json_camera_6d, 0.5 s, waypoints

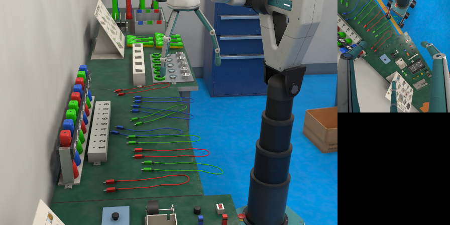R 37 -138 1161, 0 89 45, 45 41 -79, 175, tips 0 -95 200, 82 48 200, -82 48 200. Base. Camera 863, 0 -89 -45
{"arm": {"position": [0.037, -0.138, 1.161], "rotation": [0.891, -0.207, 0.405, 0.454, 0.405, -0.793], "gripper": 0.175, "thumb": [0.000, -0.095, 0.200], "index": [0.082, 0.048, 0.200], "middle": [-0.082, 0.048, 0.200]}, "base": [0.000, 0.000, 0.000]}

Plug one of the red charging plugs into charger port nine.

{"arm": {"position": [0.009, -0.142, 1.248], "rotation": [0.891, -0.208, 0.404, 0.455, 0.403, -0.794], "gripper": 0.133, "thumb": [0.000, -0.071, 0.200], "index": [0.062, 0.036, 0.200], "middle": [-0.063, 0.036, 0.200]}, "base": [0.000, 0.000, 0.000]}
